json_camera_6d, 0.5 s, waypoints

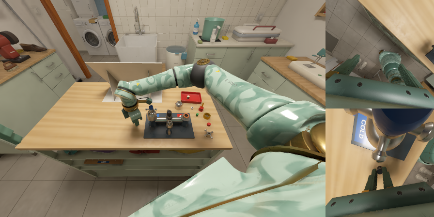R -143 73 582, 0 67 74, 52 64 -57, 16. L -430 98 258, 0 67 75, 89 -34 30, 110. Base. Head -27 48. Camera 538, 0 -67 -75
{"right": {"position": [-0.143, 0.073, 0.582], "rotation": [0.854, -0.385, 0.350, 0.520, 0.638, -0.568], "gripper": 0.016}, "left": {"position": [-0.430, 0.098, 0.258], "rotation": [-0.453, -0.664, 0.595, 0.891, -0.338, 0.302], "gripper": 0.110}, "base": [0.000, 0.000, 0.000], "head": [-0.470, 0.842]}

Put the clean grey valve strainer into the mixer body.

{"right": {"position": [-0.116, -0.017, 0.483], "rotation": [0.725, -0.513, 0.460, 0.689, 0.542, -0.481], "gripper": 0.000}, "left": {"position": [-0.430, 0.098, 0.258], "rotation": [-0.453, -0.665, 0.594, 0.891, -0.338, 0.302], "gripper": 0.110}, "base": [0.000, 0.000, 0.000], "head": [-0.470, 0.842]}
